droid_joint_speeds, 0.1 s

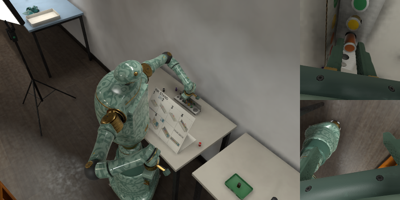R joints 117 84 -89 110 158 -145 85, 352 -448 371, 0 0 -100, 0 -100 0, 110. L joints 49 77 -76 109 93 -97 36, 315 462 54, -15 24 -96, -52 -85 -13, 22. Torso joints 415. Base. Camera 601 -1051 1541, -27 67 -70, 94 34 -3

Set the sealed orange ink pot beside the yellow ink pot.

[0.00, 0.00, 0.00, 0.00, 0.00, 0.00, 0.00, 0.00, -0.07, -0.08, -0.02, -0.12, -0.11, 0.12, -0.06, 0.84, 0.000, 0.000, 0.000, 0.00]
